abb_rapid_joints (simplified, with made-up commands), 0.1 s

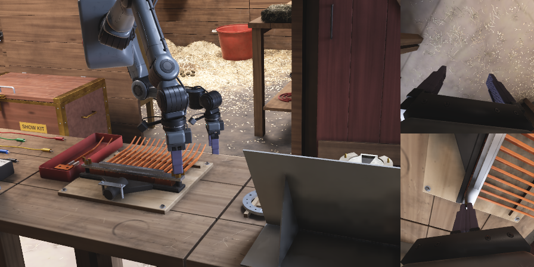R joints -24 128 -62 87 1 37 107, 199 -764 928, 0 0 -100, -1 100 0, 3. L joints 10 -9 -41 80 -5 -94 47, 385 -72 699, 0 0 -100, 0 100 0, 94. Torso joints 397. Base. Camera 143 -2182 1561, 8 93 -35, 99 -11 -6
T_ROB_R: MoveAbsJ [-23.8,128.0,-61.8,86.8,1.3,37.5,107.3], v10, fine, tool0;
T_ROB_R: g_MoveTo 3.2;
T_ROB_L: MoveAbsJ [9.7,-8.9,-40.8,80.4,-5.2,-93.6,46.8], v10, fine, tool0;
T_ROB_L: g_MoveTo 94.0;
Set_torso [396.7];
Set_base [0.0,0.0,0.0];

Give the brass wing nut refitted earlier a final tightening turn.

T_ROB_R: MoveAbsJ [-21.8,127.3,-61.1,86.7,-2.1,37.5,116.6], v80, fine, tool0;
T_ROB_R: g_MoveTo 0.0;
Set_base [0.1,0.0,0.0];
